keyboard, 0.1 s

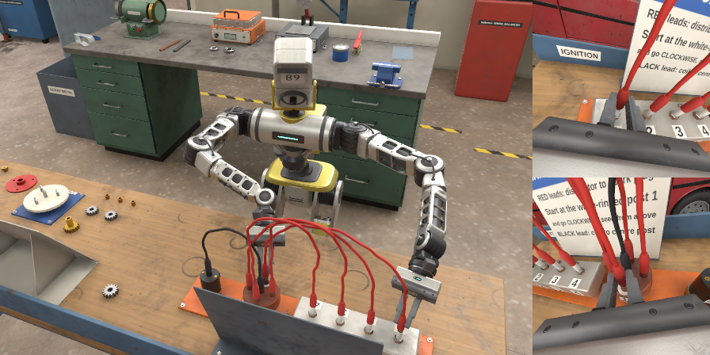R -30 937 879, -2 49 -87, -100 0 3, 17. L 307 939 704, -46 48 -75, -85 0 53, 17. Base. Camera 1070, -2 58 82, 100 3 0

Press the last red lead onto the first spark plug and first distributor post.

R> f5 s1 x17 L> a1 f6 i1 x17
